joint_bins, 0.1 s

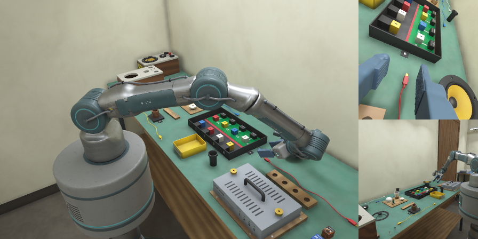R joints 60 73 55 47 87 29, 503 -450 95, 43 70 -57, 90 -38 21, 47. Torso joints 253. Base. Camera -368 -791 784, 62 60 -51, 65 -75 -10

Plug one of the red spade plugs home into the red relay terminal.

128 131 124 128 128 129 134 128 128 128 128
